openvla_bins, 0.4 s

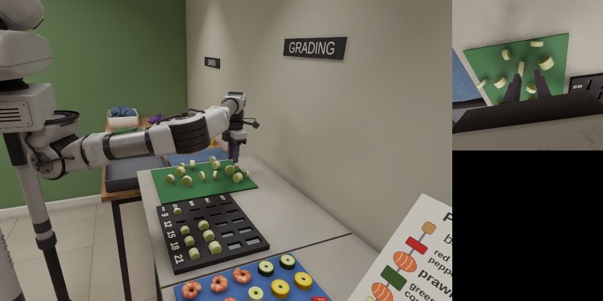R 27 30 1049, -3 93 35, 44 33 -83, 28. Base. Camera 492, 3 -93 -36

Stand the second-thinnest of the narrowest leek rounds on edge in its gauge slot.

137 125 167 128 125 127 65 128 128 128
